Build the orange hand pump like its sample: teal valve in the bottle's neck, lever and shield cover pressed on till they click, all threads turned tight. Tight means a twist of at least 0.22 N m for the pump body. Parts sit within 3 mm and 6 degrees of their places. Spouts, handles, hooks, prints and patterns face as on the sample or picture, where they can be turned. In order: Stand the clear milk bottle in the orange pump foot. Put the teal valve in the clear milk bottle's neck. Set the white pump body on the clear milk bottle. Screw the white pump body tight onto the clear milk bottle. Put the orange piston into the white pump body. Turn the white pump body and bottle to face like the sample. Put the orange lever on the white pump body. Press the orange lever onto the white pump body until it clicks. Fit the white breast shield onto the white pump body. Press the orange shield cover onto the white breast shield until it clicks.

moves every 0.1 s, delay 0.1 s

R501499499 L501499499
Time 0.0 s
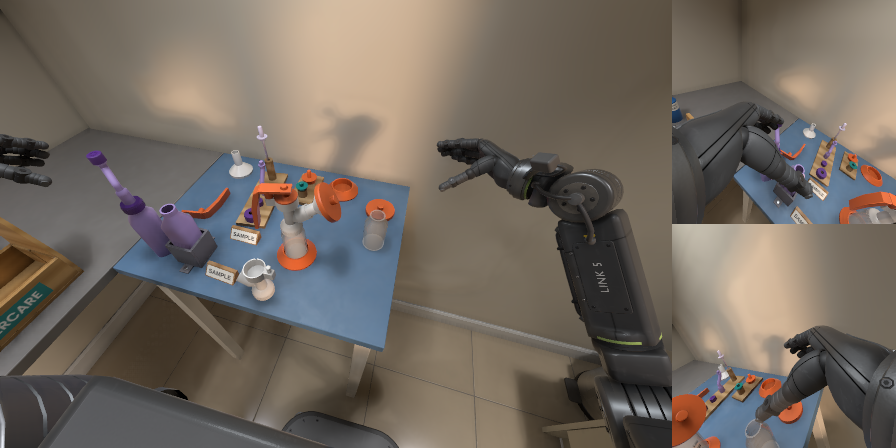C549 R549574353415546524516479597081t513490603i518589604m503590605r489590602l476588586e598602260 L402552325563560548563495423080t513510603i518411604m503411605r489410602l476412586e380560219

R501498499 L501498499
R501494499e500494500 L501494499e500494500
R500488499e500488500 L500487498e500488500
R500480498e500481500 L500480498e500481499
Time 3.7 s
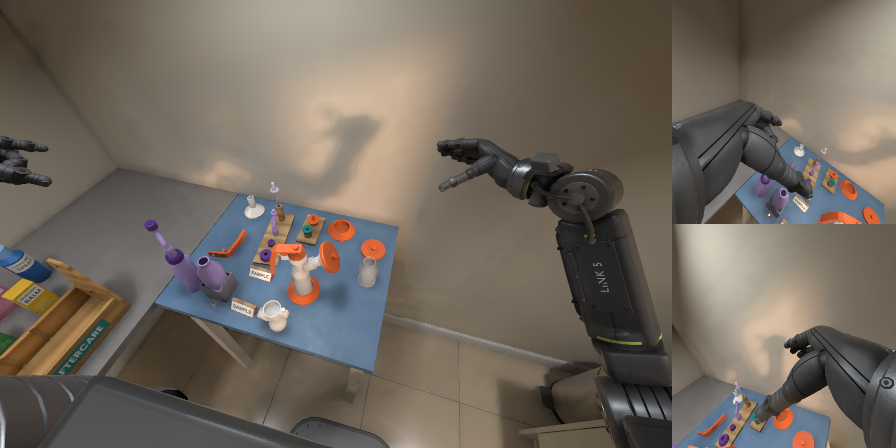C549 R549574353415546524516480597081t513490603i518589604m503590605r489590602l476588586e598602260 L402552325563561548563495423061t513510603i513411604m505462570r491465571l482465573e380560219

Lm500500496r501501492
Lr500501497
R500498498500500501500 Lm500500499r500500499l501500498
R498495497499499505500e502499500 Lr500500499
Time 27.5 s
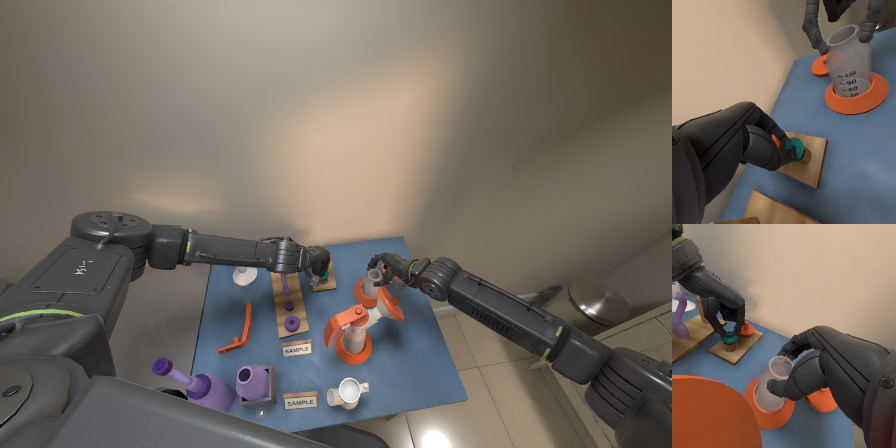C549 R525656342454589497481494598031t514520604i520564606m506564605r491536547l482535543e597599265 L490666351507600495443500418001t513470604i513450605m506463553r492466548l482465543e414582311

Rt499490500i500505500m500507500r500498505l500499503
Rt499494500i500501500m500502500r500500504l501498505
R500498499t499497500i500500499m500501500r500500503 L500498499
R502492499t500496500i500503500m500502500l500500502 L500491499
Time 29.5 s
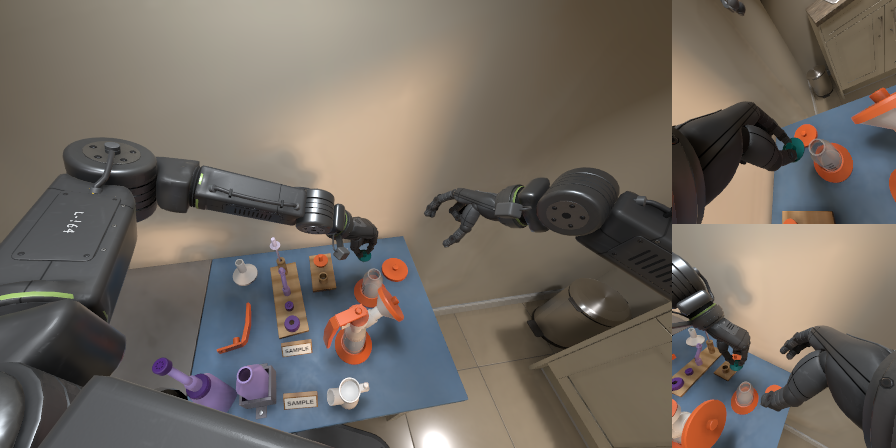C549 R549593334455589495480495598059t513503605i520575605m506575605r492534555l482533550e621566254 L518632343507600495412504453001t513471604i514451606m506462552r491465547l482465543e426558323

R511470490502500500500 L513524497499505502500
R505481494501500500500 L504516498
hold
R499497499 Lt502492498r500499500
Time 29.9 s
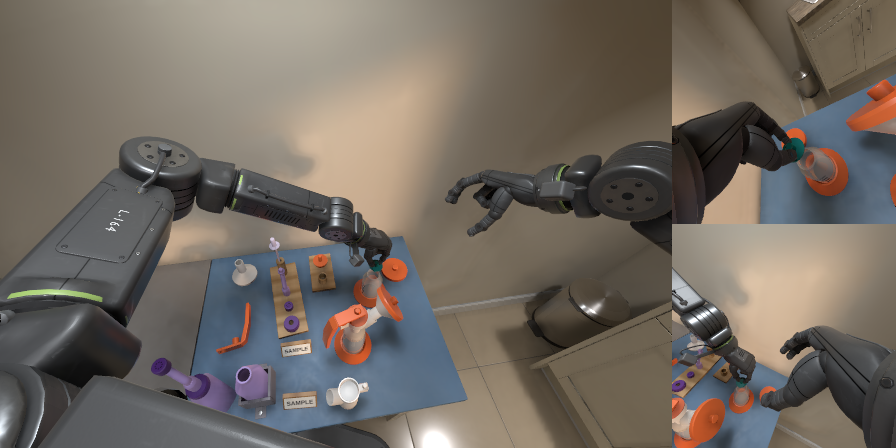C549 R554582330454589497481493598059t513503605i520575605m506575605r492534555l482533550e623562250 L525641343503600492408500460001t513471604i514451606m506462552r491465547l482465543e437561326

hold
hold
hold
hold
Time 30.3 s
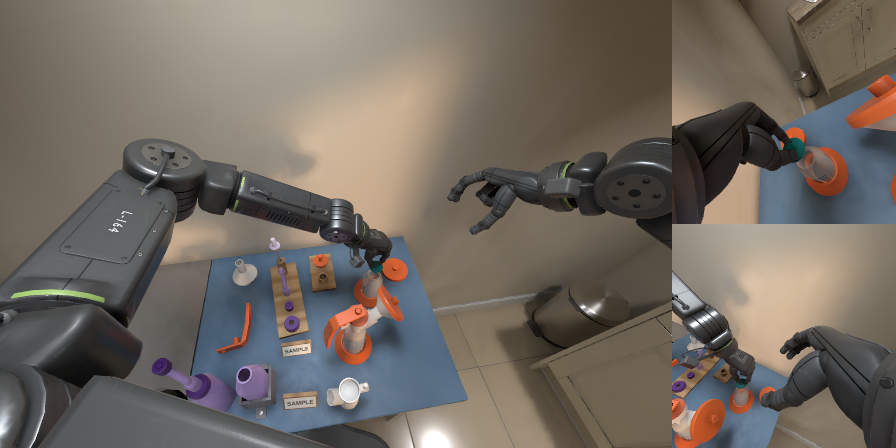C549 R554582330454589497481493598059t513503605i520575605m506575605r492534555l482533550e623562250 L525641343503600492408500460002t513471604i514451606m506462552r491464547l482465543e437561325

R498499499 L498499498
hold
hold
hold
L499506498502500499500
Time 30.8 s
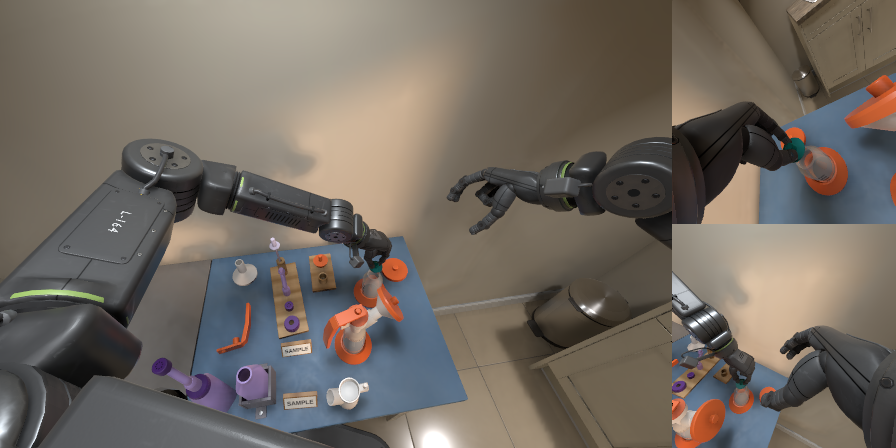C549 R554582331454589497481493598059t513503605i520575605m506575605r492534555l482533550e623562250 L525641343503600492408500460002t513471605i514451606m506462552r491464547l482465543e437561325

L498512498503500499500
L498518498503500499500
L498520499
L499518499
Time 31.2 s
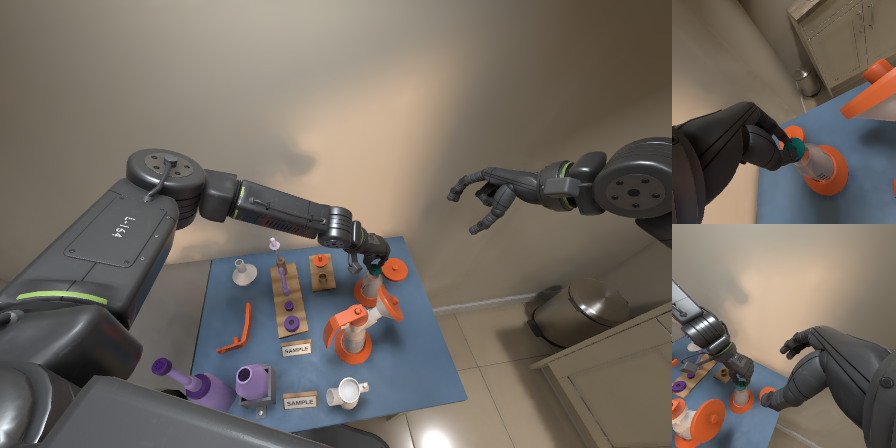C549 R554581331454589497481493598059t513503605i520575605m506575605r492534555l482533550e623562250 L524646343504600495408502460002t513471605i514451606m506462552r491464547l482465543e437565325

L499515499501500500500
hold
hold
L499500499
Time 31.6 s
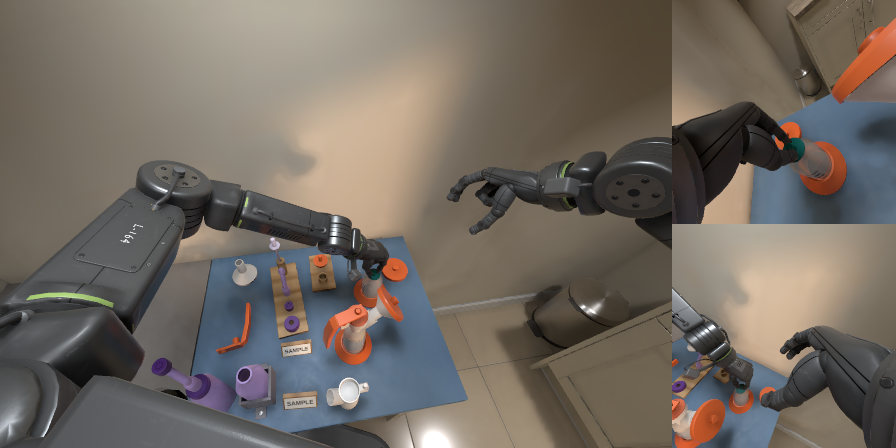C549 R554582331454589497481493598059t513503605i520575605m506575605r492534555l482533550e623562250 L524651343504600495408502460002t513471605i514451606m506462552r491464547l482465543e437569324

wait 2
Lt501492498i501507498
Lt500497499i500503499
Lt500501500i500499500
hold
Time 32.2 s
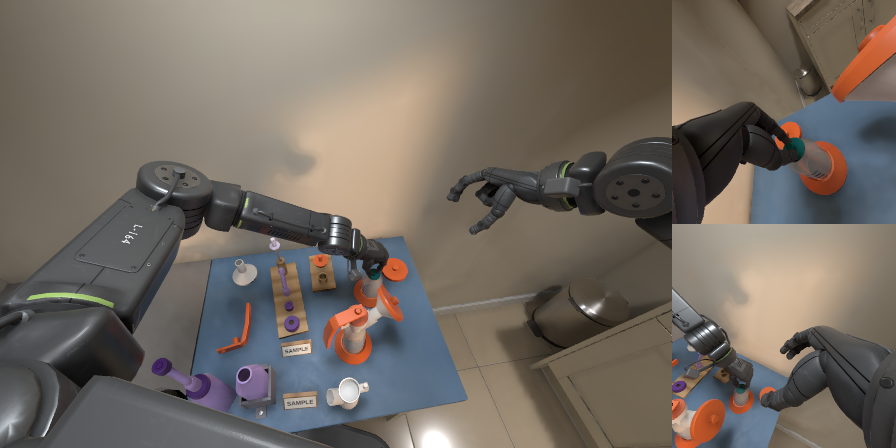C549 R554582331454589497481493598059t513503605i520575605m506575605r492534555l482533550e623562250 L524651343504600495408502460002t513471605i514451606m506462552r491464547l482465543e437569324

Lt500502500i500498500
Lt500502500i500498500
Lt500504500i499496500
Lt500503500m500500502r500500501l500500501
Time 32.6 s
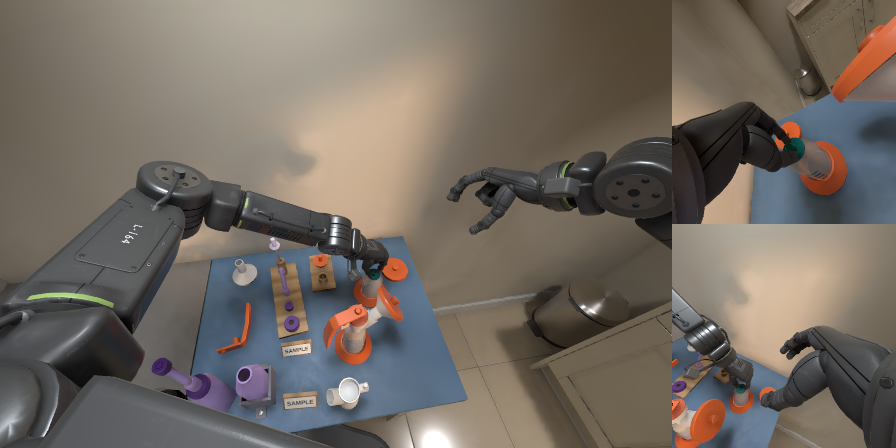C549 R554582331454589497481493598059t513503605i520575605m506575605r492534555l482533550e623562250 L524651343504600495408502460005t513473605i514449606m506462552r491464547l482465543e437569324

Lm500501505l501502502
Lm500500504r500502505l500502504
Lm500500504r500501503l500501503
L499493499t500502500i500498500m500499503r500501506l500500502
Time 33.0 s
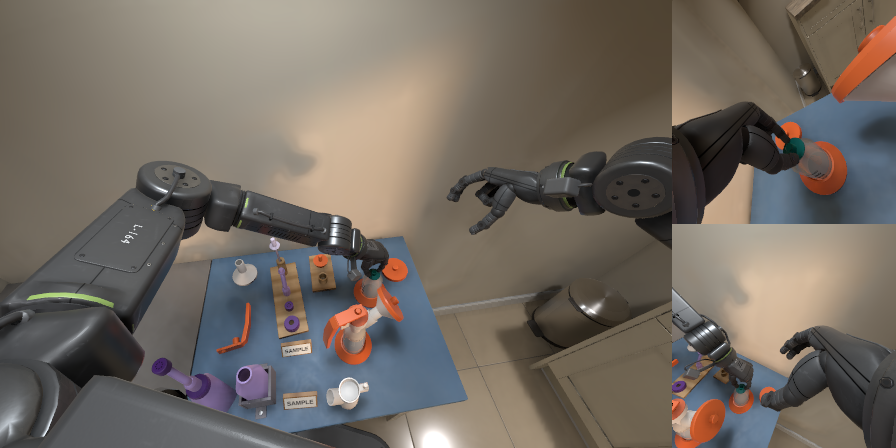C549 R554582331454589497481493598059t513503605i520575605m506575605r492534555l482533550e623562250 L524651343504600495408502460009t513476605i513445606m506463555r491464548l482466544e437569324

L499485499l501500501
L499478499r500501504l501500501
L498475499m499500502l500500501
L498481499l500500501
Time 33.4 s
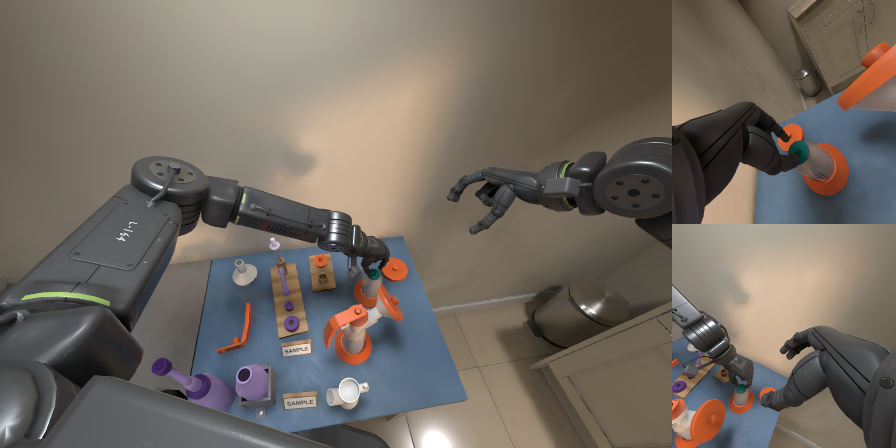C549 R554582331454589497481493598059t513503605i520575605m506575605r492534555l482533550e623562250 L524647343504600496408502460012t513478605i513443606m506462559r491466554l482467547e436567324

Ll500500501
Lm500500501l500500501
Ll500500501
Ll500500501
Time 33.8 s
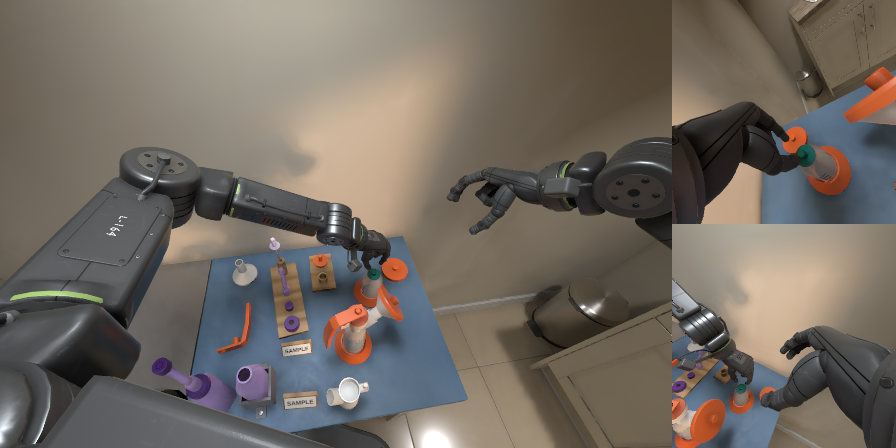C549 R554581331454589497481493598059t513503605i520575605m506575605r492534555l482533550e623562250 L524642343504600496408502460013t513478605i513443606m505462560r491466555l482467548e435564325

Lm500501502
Lt500502500i500497500m500501503
Lt499511501i501487501m499499516
L499499499t500522501i503477501m499484533l501500501
Lt500528499i505473499m499457540
Lt501523498i505480497m501454529
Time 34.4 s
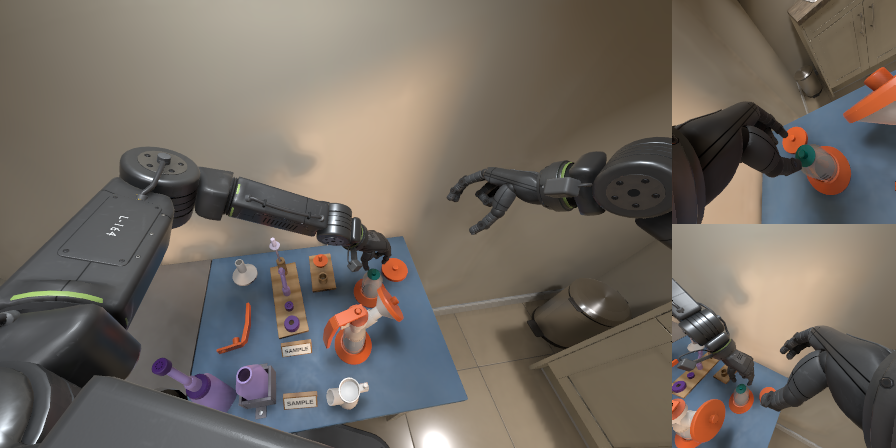C549 R554581331454589497481493598059t513503605i520575605m506575605r492534555l482533550e623562250 L524642343504600495408502460028t512487606i514431607m504462577r491467555l482467549e435564325

Lt500514497i504490497m501464510
Lm501481500
hold
Li501497499
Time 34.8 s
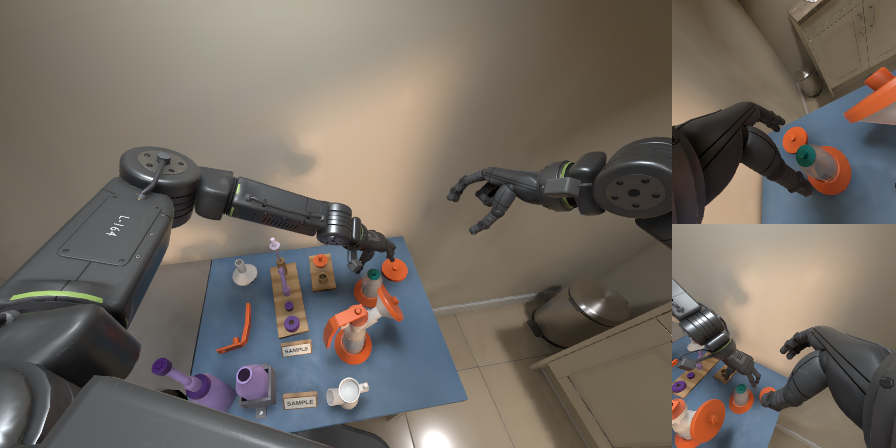C549 R554582331454589497481493598059t513503605i520575605m506575605r492534555l482533550e623562250 L524642343504600495408502460080t513510603i519414605m505415605r491466556l482467550e435564325

hold
hold
hold
hold
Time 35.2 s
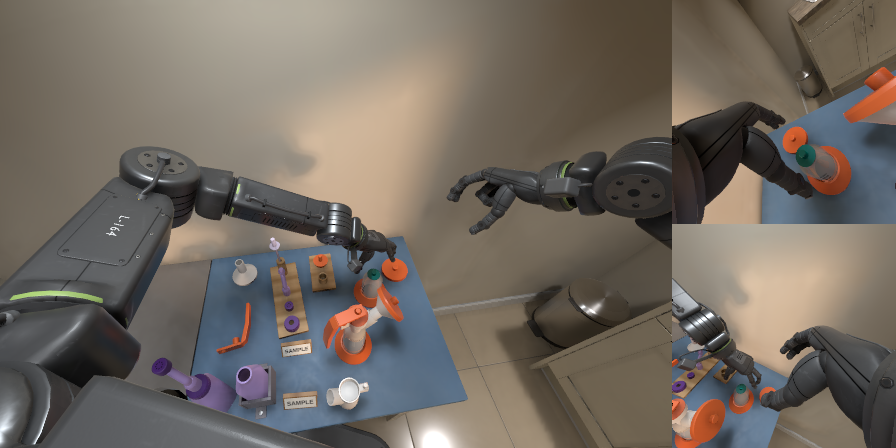C549 R554582331454589497481493598059t513503605i520575605m506575605r492534555l482533550e623562250 L524642343504600495408502460080t513511603i520412605m505411605r491466556l482467550e435564325

R497501497501497500500 L497497499498498498500t500493501i500504500m500505500
R496503494503494499500 L494494500497496496500i500505500m500506500
R495506491505489499500 L490490500494494494500i500504500m500506500
R494508489507486498500 L487487500492492492500t500494501i500499499m500502500e481496496
R493511486508483498500 L484484501490490490500t500500501m500501500e478494495
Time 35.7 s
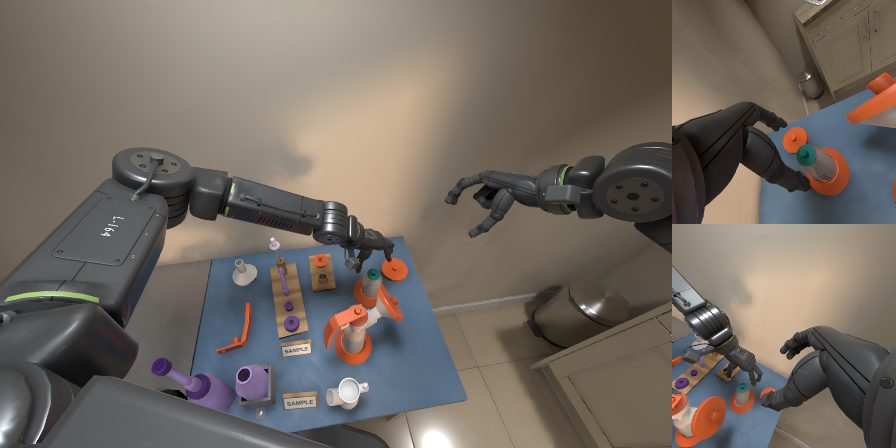C549 R553583329455589497474491596059t513503605i520575605m506575605r492534555l482533550e623562249 L523641343508599492410504457073t513504604i520420607m505416605r491466556l482467550e432564324

R491513484509481498500 L482483501489488488500i500498499e474495493
R489515482509479498500 L480482501488487487500t500502500i501496499
R487516481510479498500 L480482500488487487500i500498499
R486517480510479497500 L480482501488487487500i501496498
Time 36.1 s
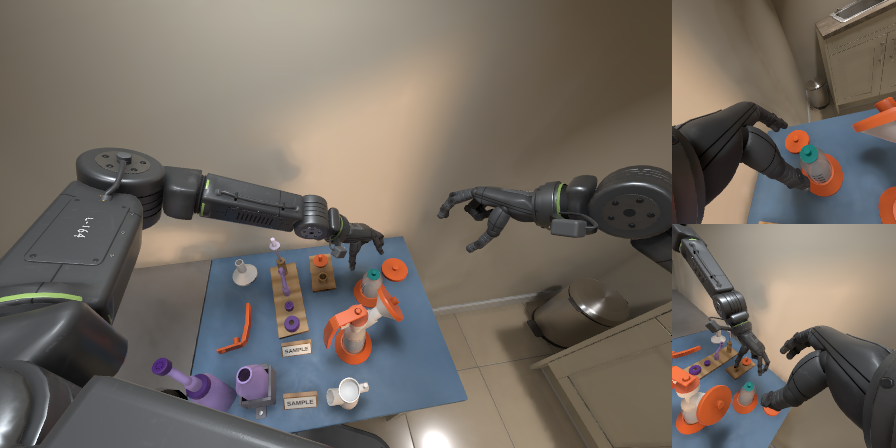C549 R551587325458591497457483588059t513503605i520575605m506575605r492534555l482533550e624565246 L518636344521596483416508446072t513504605i519421607m505417605r491466556l482467550e423562322

R485518479510479497500 L480483500488487487500i500497499
R483519479509479497500 L480483500488487487500
R481520478509479498500 L481482500488487487500i500497499
R480521477509479498500 L481482500487487487500i500496499
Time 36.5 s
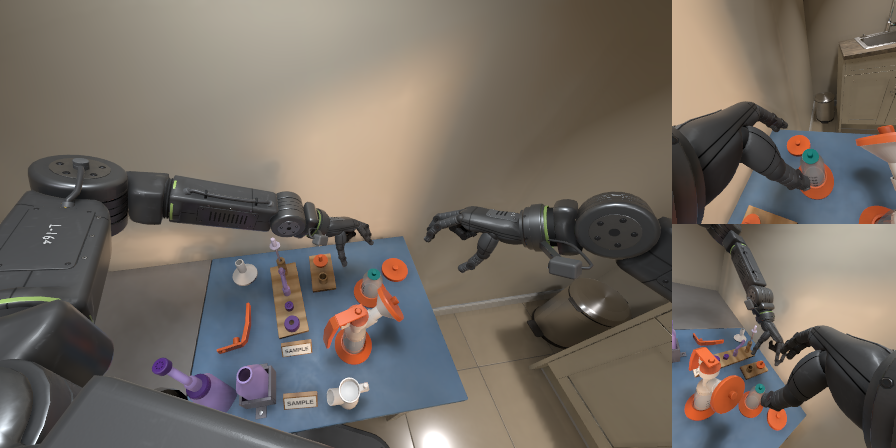C549 R546594317462593497433474569059t513503605i520575605m506575605r492534555l482533550e624568245 L511628344541587473429512430072t513504605i520421607m505417605r491466556l482467550e413562317

R479523476510478498500 L481482500487487487500i500497499
R478524475510478498500 L481483499488487487500i501496499e476505482
R477524474510478497500 L481483499488487487500
R476525474509479497500 L481483499488487488500
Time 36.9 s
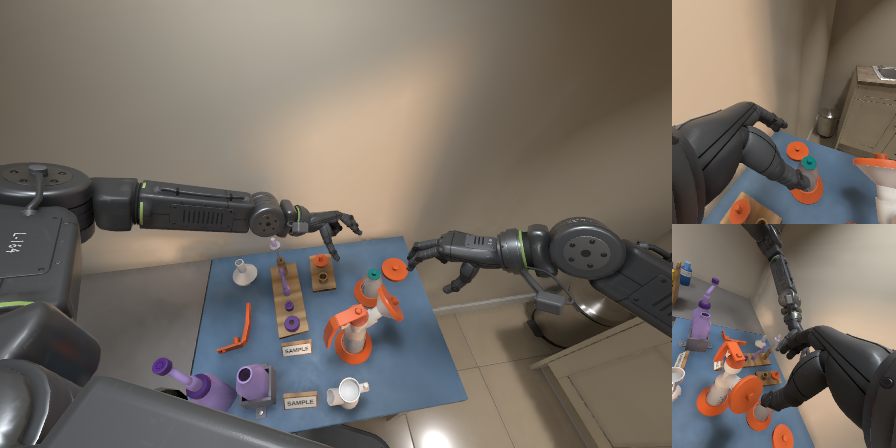C549 R539602310465594499417469546059t513503605i520575605m506575605r492534555l482533550e622573245 L505622345559575469443510418073t513504605i519420607m505417605r491467556l482467550e404561312

R475526474509479497500e493513509 L482483499488488488500
R475526475509479498500 L484484499489488488500
R476526475509479498500 L485486498490489489500i500498499
R476526476509479498500 L488488498492491491500
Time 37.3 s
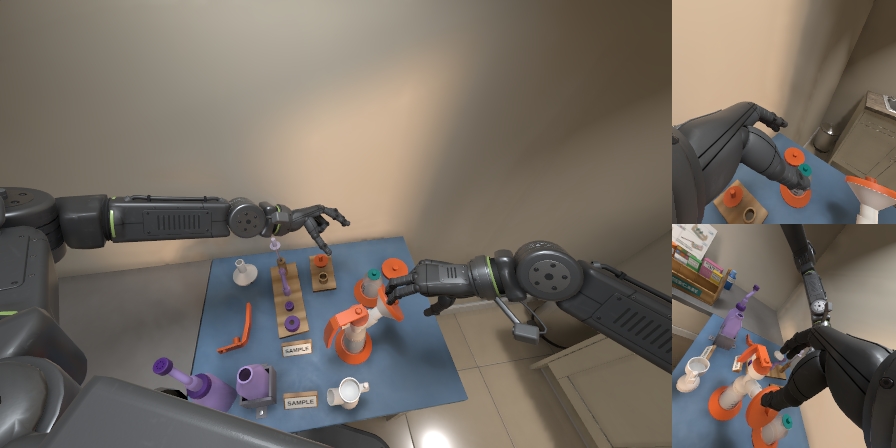C549 R532610302468595501408469523059t513503605i520575605m506575605r492534555l482533550e620578247 L500616345572562469456506410073t513504605i520419607m505417605r491466556l482467550e396564304

R476526476509479498500 L491490498493494493500
R477526476509478498500 L495494498496496496500i500496499
R478525477509478498500 Li500497499
R479525478510479498500 Li500496499
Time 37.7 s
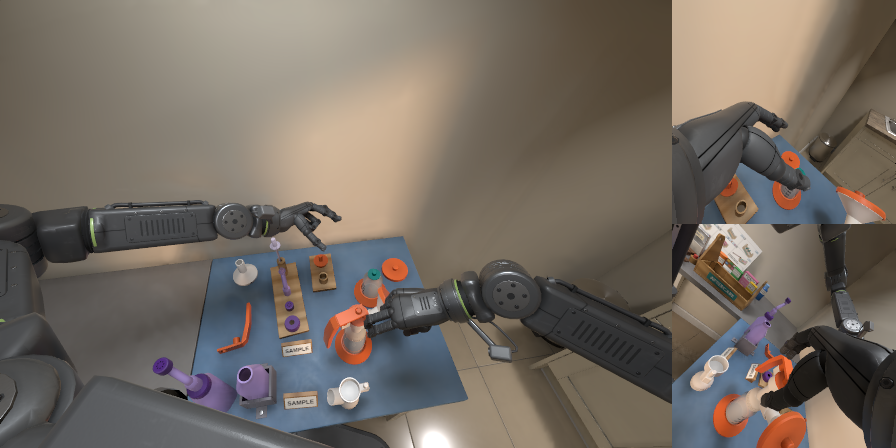C549 R522621293470595504405470491059t513503605i520575605m506575605r492534555l482533550e616585251 L496612345581551471466500406073t513504605i520420607m505417605r491466556l482467550e392566299

R480524480510479498500 L501499499
R482524481509479497500 Li500498499
R483523482509479497500 Li500498499
R485521484509479498500
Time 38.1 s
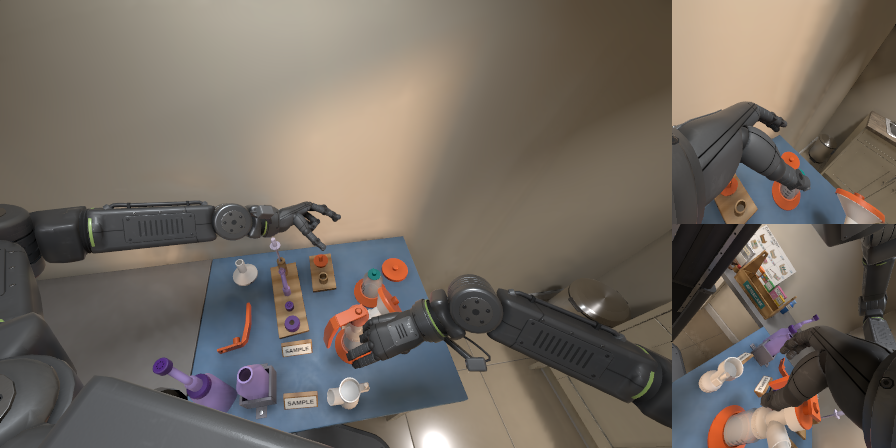C549 R515630286471596507410476463059t513503605i520575605m506575605r492534555l482533550e610591255 L495612345582550472467500406074t513504605i520418607m505417605r491466556l482467550e392565299

R486520485510479498500
R488519486510479498500 Li500498499
R490519488509478498500 Li500496499
R492518490509478498500 Li500497499
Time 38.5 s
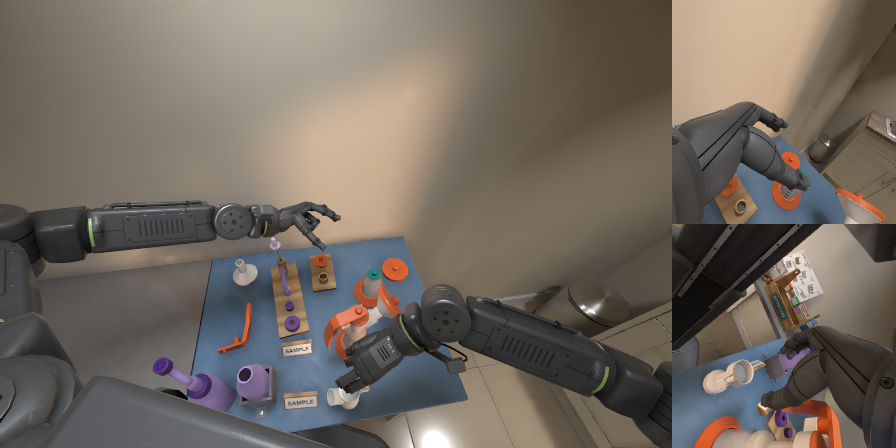C549 R510637281472595511422484439059t513503605i520575605m506575605r492534555l482533550e605595260 L495612345582550472467500406073t513504605i520421607m505417605r491466556l482467550e392565299

R494516491509479498500 Li501496499
R496514493509481498500
R497512493508482498500 Li501496499
R498510495507485499500 Li500497499
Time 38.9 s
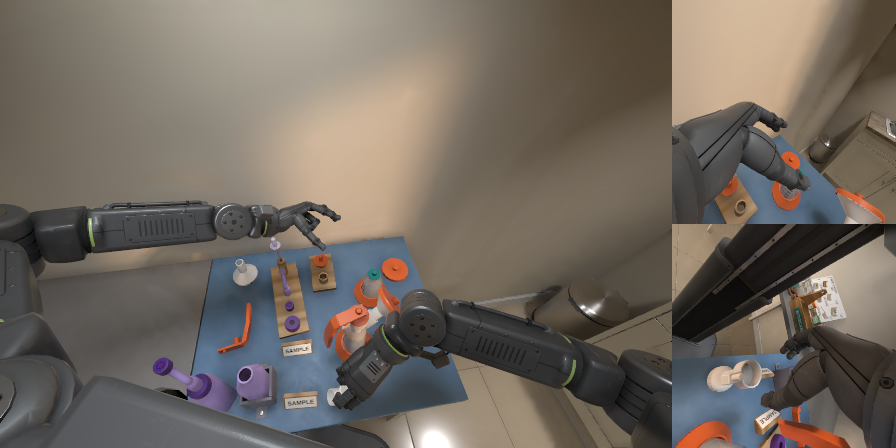C549 R507644278471595514441493420059t513503605i520575605m506575605r492534555l482533550e600597264 L495612345582550472467500406073t513504605i520419607m505417605r491467556l482467550e392565299

R499507496505488499500
R500504497
Li500498499
hold
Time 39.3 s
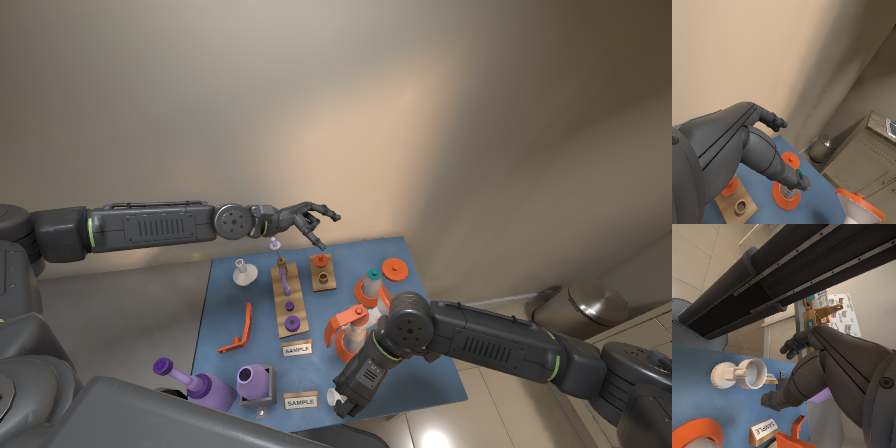C549 R507646277469594515454499411059t513503605i520575605m506575605r492534555l482533550e597598267 L495612345582550472467500406073t513504605i520420607m505417605r491466556l482467550e392565299

Li500496499
Li500497499
Li500496499
hold
L502499498i500498499
R502500499 L503499498i500498499
hold
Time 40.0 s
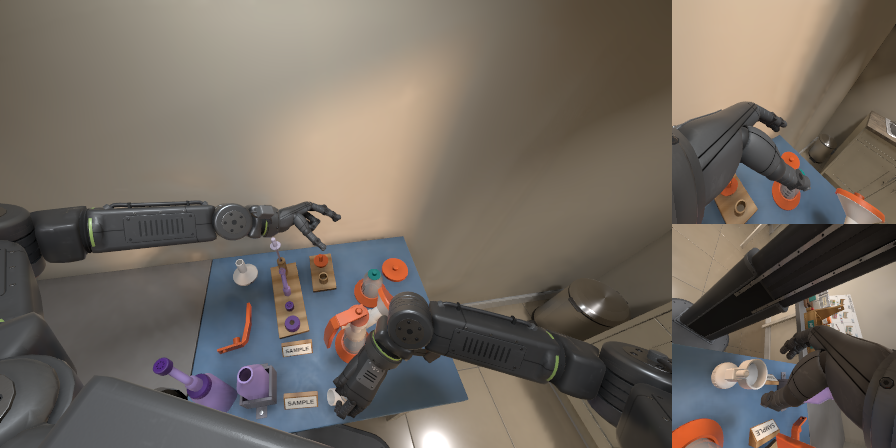C549 R507647277470594515454499411059t513503605i520575605m506575605r492534555l482533550e597598267 L496612345582550472467500406073t513504605i519419607m505417605r491466556l482467550e392565299

hold
Li501498499
R500499499 Li501496499
Li501497499
R500504499 Li500496499
R501513499501500500500e499501500
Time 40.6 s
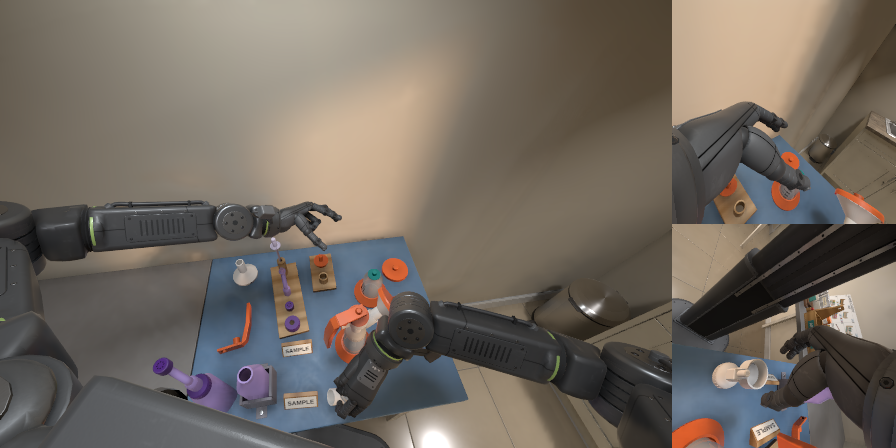C549 R507647277470594515454499411059t513503605i520575605m506575605r492534555l482533550e597598267 L496612345582550472467500406073t513504605i520420607m505417605r491466556l482467550e392565300

R501521499t500501500i500499500m500499500 Li500496499
R501526499t500507500i500496500m500497500r500500499l501500499 Li500497499
R501526498t500502500i500497500m500498500r500499500l501500500 Li500498499
R501522498t500504500i500497500m500497500r500499500
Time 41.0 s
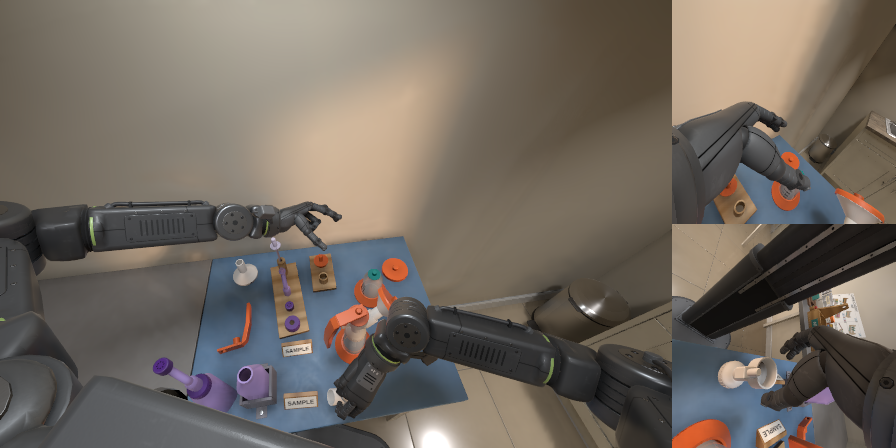C549 R507653277470594516454500411057t513505605i520574605m506574605r492534555l482533550e596599266 L496612345582550472467500406074t513504605i520418607m505417605r491467556l482467550e392565300

R501515498t500512499i500493500m500493499r500500498l500500499
Rt499500500i500499500m500499500r500501500l500499500
Rt500498500 Li500498499
Rt500494500r500500501l500500501 Li501496499
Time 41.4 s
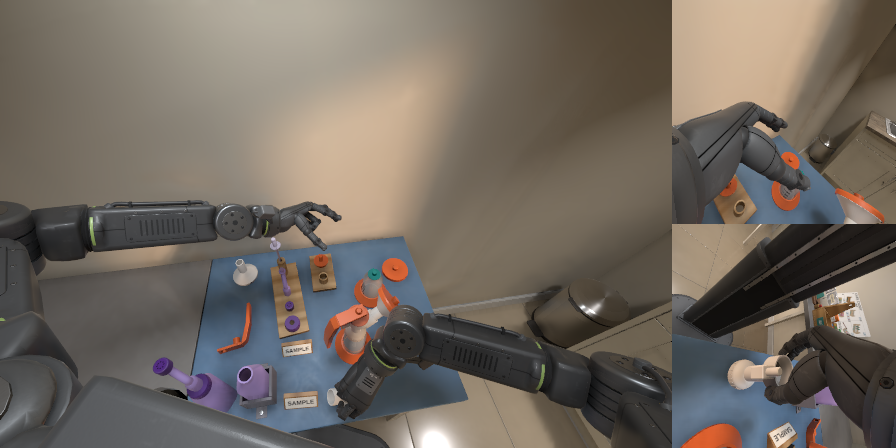C549 R507659277470594516454500411043t513513604i519568605m506569605r492534554l482533549e595601265 L496612345582550472467500406073t513504605i519420607m505417605r491467556l482467550e392565300

Rt500504500i500495500m500495500 Li500497499
Rt500505500i500495500m500495500 Li501496499
Rt500505500i500495500m500495500
Rt500504500i500495500m500495500
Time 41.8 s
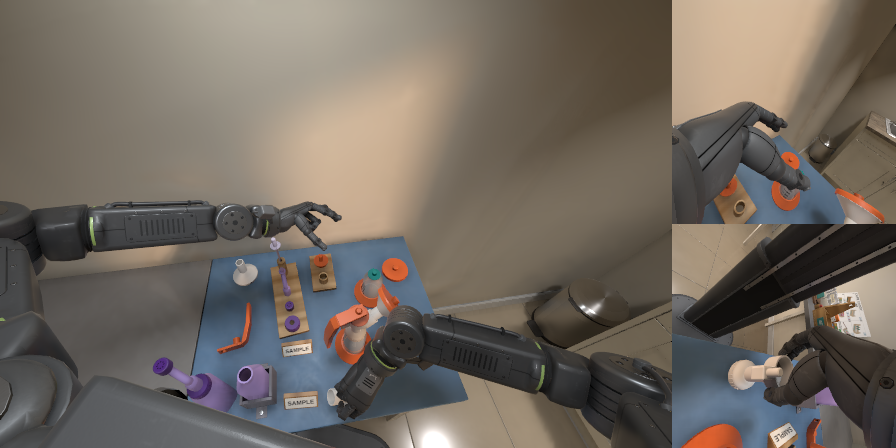C549 R507659277470594516454500411043t513511605i520567605m506568605r492534555l482533550e595601265 L496612345582550472467500406073t513504605i520420607m505417605r491466556l482467550e392565300

Rt500504500i500495500m500495500
Rt500499500i501500500m500495500 Li500498499
Rt500507499i500498499m500498499l500500499 Li500498499
Rt501516497i499494499m499495498r500500498l500500498
Rt502524495i499490498m499492497l501500498 Li500498499
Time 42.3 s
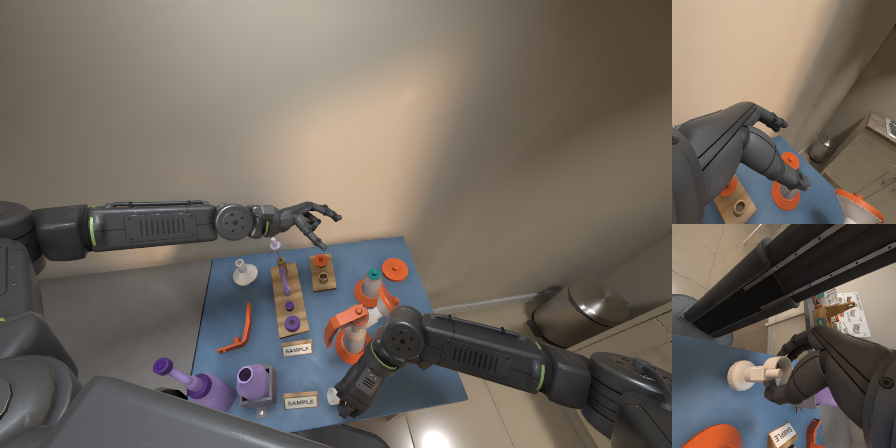C549 R507659277470594516454500411040t513512605i520564605m506564605r492534555l482533550e595601265 L496612345582550472467500406073t513504605i520420607m505417605r491467556l482467550e392565300

Rt502521495r500500497l501500498 Li500496499
Rt501521495i499488498m500489497l501501498 Li500497499
Rr500500498 Li500496499
Rr500500498l500500498
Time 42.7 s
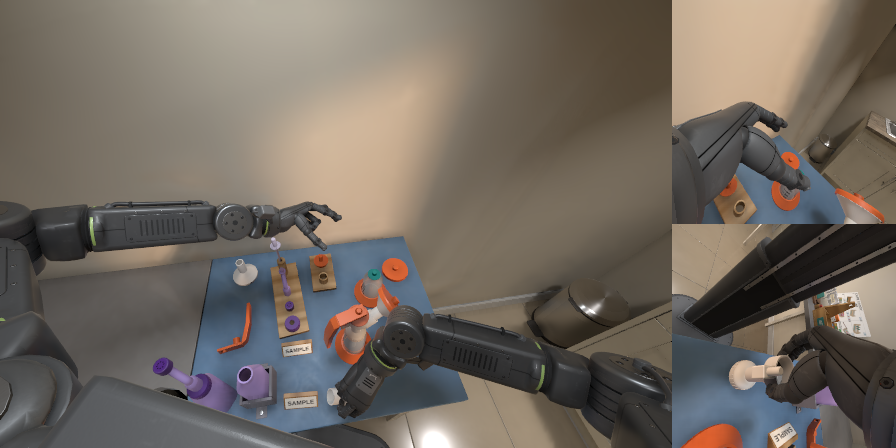C549 R507659277470594516454500411036t513515604i520563605m505564605r492534552l483533547e595601265 L496612345582550472467500406073t513504605i520420607m505417605r491466556l482467550e392565300

Rr500500498l500500498 Li500497499
hold
Rr500500498l500500498
R500495499 L502503497500500499500i500497499
R500487499 L503511496501498499500i500498499
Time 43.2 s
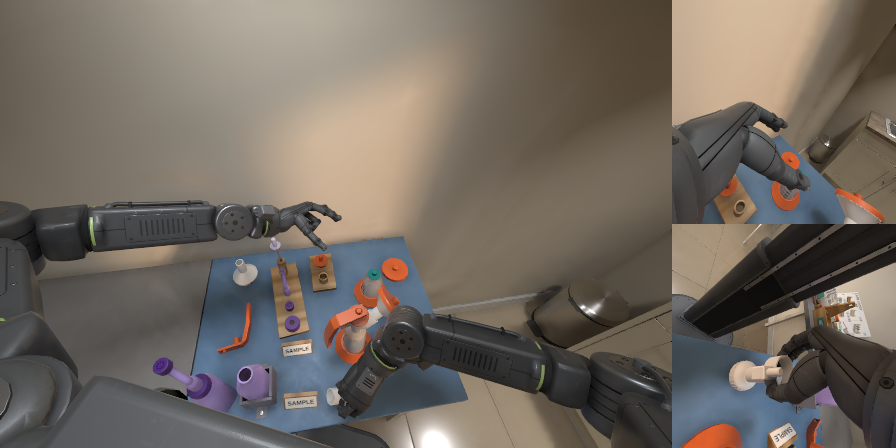C549 R507659277470594516454500411036t512515604i520563605m505564605r492534550l482534545e595601265 L496612345582550472467500406073t513504605i519420607m505417605r491467556l482467550e392565300

R500475501499502500500r500501498l500501499 L504522493503496498500i501496499
R501463503496504500500 L505532492504493497500i500497499
R501453507493507501500 L508542493504494497500i501496499
R502445510489510501500 L512550498502497499500
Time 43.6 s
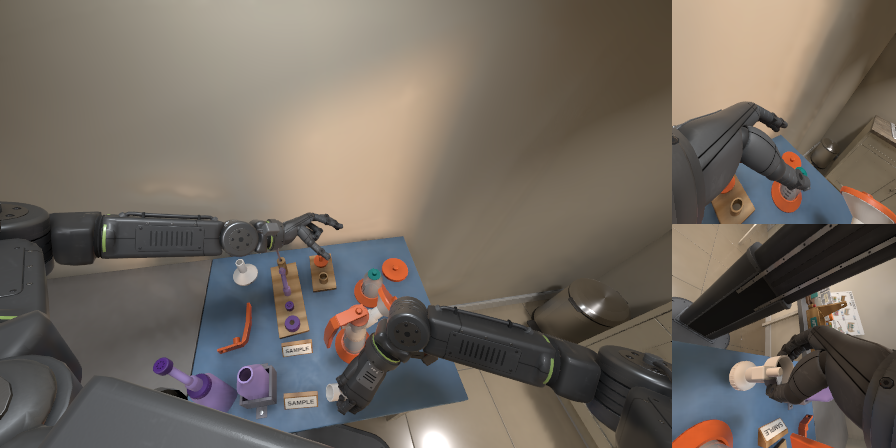C549 R507650278470594514451498413036t512515604i520563605m505564605r492534548l482534543e596599266 L498620344585548477472504404073t513504605i520420607m505417605r491466556l482467550e394566302

R501440514487512501500 L517555503500501501500
R501437515485514501500r499501500l500501499 L522556507498503502500
R501437517486515502500e507478512 L523554508497504502500
R502438520488516503500e508477511 L522549508498504502500i500498499
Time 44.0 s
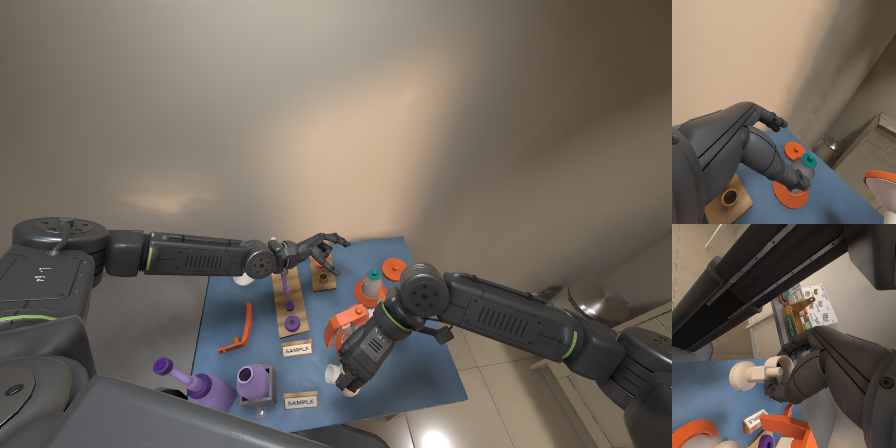C549 R507629283471595504439485422036t512515604i520563605m505564605r492535547l482535543e599593269 L504639345584548476471503404073t513504605i520419607m505417605r491466556l482467550e403578305

R503439523490516504500e508477509 L519542506498503502500
R503440526492517505500e507479508 L516533505499502502500
R503444531495518506500e507480506 L511522503499502502500
R503449537499519506500
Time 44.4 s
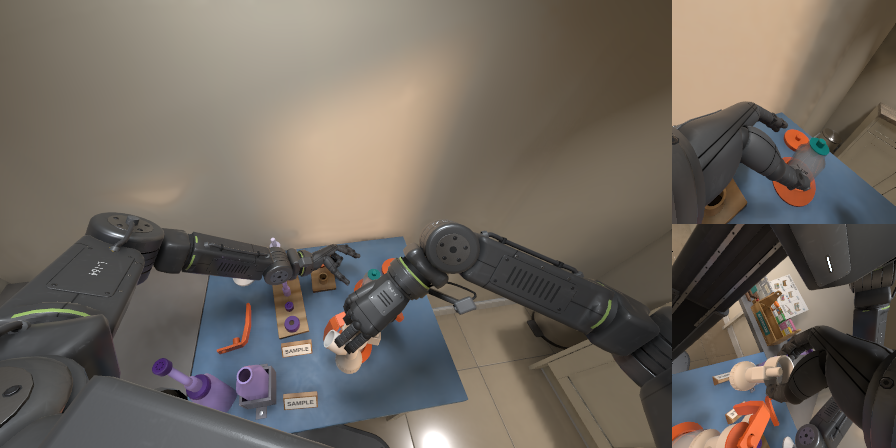C549 R508608291467594499426473438036t512515604i520563605m505564605r491535547l482535542e601585273 L510654347582549472467500406072t513504605i520421607m505417605r491467556l482467550e416583312

R505460544504518506500 Li500497499
R508474551508516505500 L500500499i500496499
R512492555512512503500 Li500497499
R515509555514506501500 Li500496499
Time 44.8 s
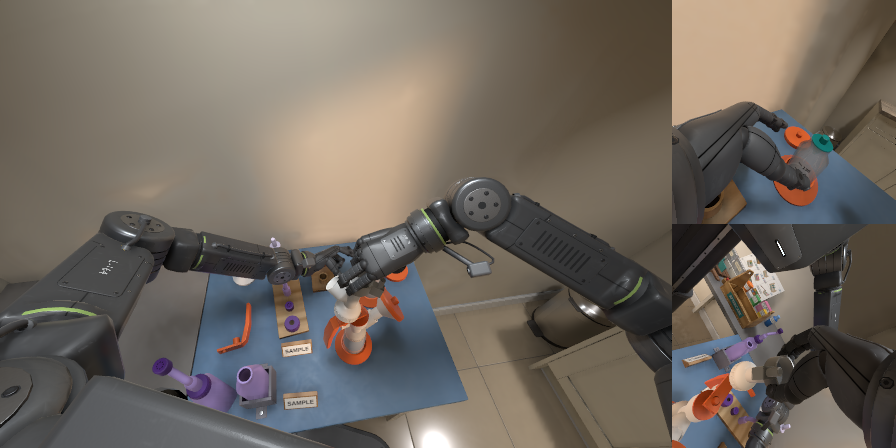C549 R510595305462592509417470452036t512515604i520563605m505564605r491535547l482535542e603579274 L511656347582550471466500406072t513504605i520421607m505417605r491466556l482467550e420584313

R518524552514500497500e492502507 Li500497499
R519534548512495494500e488503510
R520541543510491491500e486496515
R521545539508488488500e484488519
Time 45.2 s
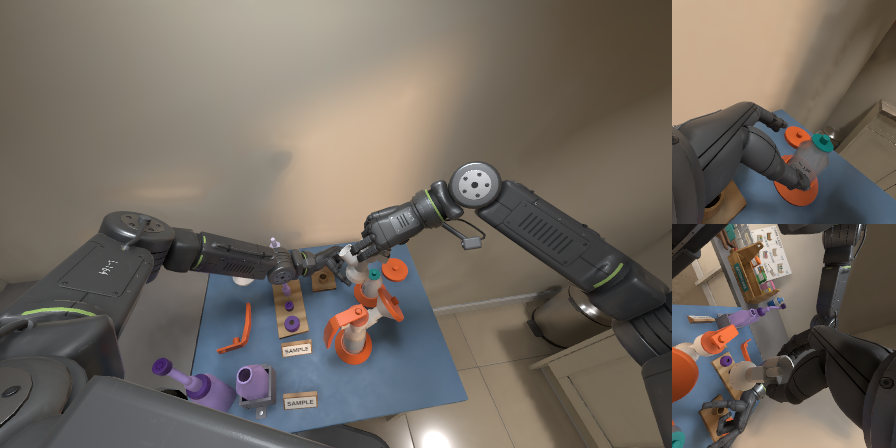C549 R516603327464590525416481449036t512515604i520563605m505564605r491535547l482535542e601579277 L511656347582550471466500406073t513504605i519420607m505417605r491467556l482467550e420584313

R521546534507486487500e482481523 Li500497499
R520545529506487487500e481480523 Li501496499
R515540521504490490500e482484519 Li500497499
R510533513503494493500e485492513 Li501496499
